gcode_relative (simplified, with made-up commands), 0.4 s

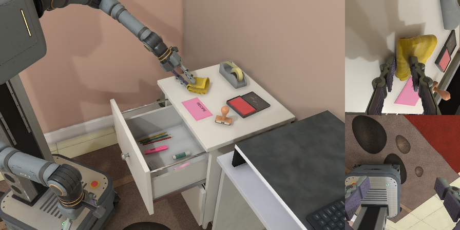R 423 -216 184, 0 0 -100, 0 -100 0, 106. L 493 474 298, 66 12 -74, 73 13 67, 26. Camera 870 -521 1048, -31 68 -67, 91 41 0

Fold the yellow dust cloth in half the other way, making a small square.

T2 G91 G1 X-7.6 Y-3.5 Z7.1 A8.9 B2.1 C0.3 S65.7
